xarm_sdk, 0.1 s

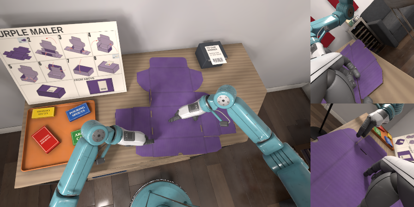R 480 -60 13, 1 1 -100, 0 100 1, 71, tips 15 -12 123, 15 103 124, 6 44 74. L 388 133 3, 0 -21 -98, 1 98 -21, 30, tips 16 -16 107, 16 -78 107, 6 -43 74. Base. Camera 261 140 694, 40 -11 -91, -8 -99 8
right.set_servo_cartesian([479.7, -59.9, 13.0, 179.5, 0.3, 179.9])
right.set_gripper_position(624)
right.move_thumb(15.0, -11.9, 123.1)
right.move_index(15.3, 103.4, 124.2)
right.move_middle(5.9, 43.8, 74.2)
left.set_servo_cartesian([388.2, 132.8, 2.9, -167.9, 0.2, 179.7])
left.set_gripper_position(262)
left.move_thumb(16.1, -15.9, 106.9)
left.move_index(15.9, -77.6, 107.4)
left.move_middle(6.0, -43.4, 74.1)
base.move(0.0, 0.0, 0.0)

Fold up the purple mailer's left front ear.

right.set_servo_cartesian([479.1, -61.3, -0.5, 179.9, -0.2, 179.9])
right.set_gripper_position(496)
right.move_thumb(14.9, 6.9, 127.0)
right.move_index(15.4, 90.2, 127.2)
right.move_middle(5.9, 43.8, 74.0)
left.set_servo_cartesian([389.0, 123.1, 1.4, -167.9, 0.0, 179.6])
left.move_thumb(16.0, -15.9, 106.2)
left.move_index(16.0, -77.7, 108.1)
left.move_middle(6.3, -43.3, 74.4)
base.move(0.0, -0.1, 0.0)
